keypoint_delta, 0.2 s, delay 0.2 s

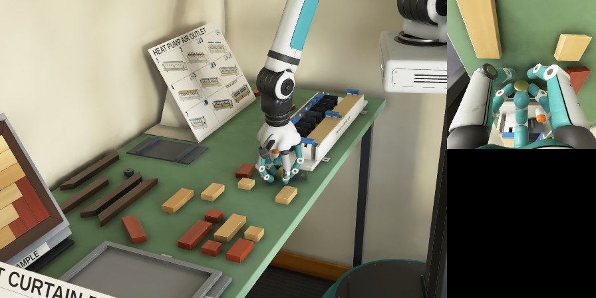R 127 667 1388, 7 98 16, -21 -14 97, 32, tips 0 -31 147, 29 -10 147, 12 16 148, 13 -17 94, -19 -7 148. Base. Camera 688, -1 40 92, 100 3 0

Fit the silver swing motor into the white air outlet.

R499475502499498510504503482i500500500m492493495r500500500l509505495 B500500500
